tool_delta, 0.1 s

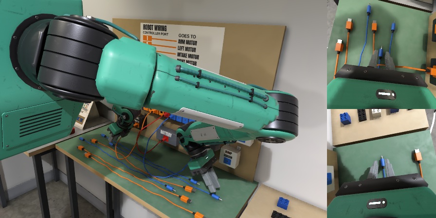R 206 540 693, 46 82 -35, -61 1 -79, 22. L -218 542 1026, -45 82 36, 62 0 78, 22. Base. Camera 1385, 2 35 94, 100 -5 0

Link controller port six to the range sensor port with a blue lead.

R498501506499500501500 L501499508497500504500
